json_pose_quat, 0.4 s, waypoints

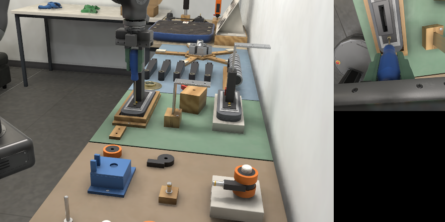R 538 -108 934, 0 0 -100, 51 -86 0, 27. Base. Camera -200 -957 1267, 67 63 -40, 70 -72 3
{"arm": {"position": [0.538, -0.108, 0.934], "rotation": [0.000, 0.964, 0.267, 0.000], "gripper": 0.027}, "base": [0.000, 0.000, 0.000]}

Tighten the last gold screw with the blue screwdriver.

{"arm": {"position": [0.538, -0.107, 0.933], "rotation": [0.000, 0.981, -0.196, 0.000], "gripper": 0.000}}
